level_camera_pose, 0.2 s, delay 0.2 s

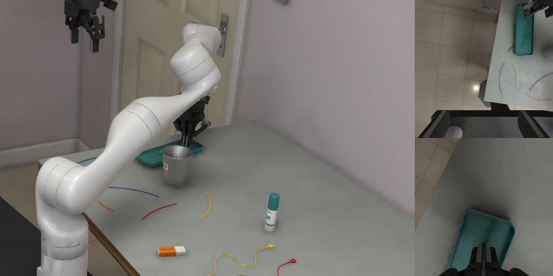R 28 848 1813, -4 100 5, 90 5 -44, 2. L -269 580 1772, 0 100 0, 69 0 -72, 85. Camera 1691, 4 42 91, 99 -10 0
R507712703496600505590505456002 L433645693500600500569500428085

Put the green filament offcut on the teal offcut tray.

R507714703496600505590505456012
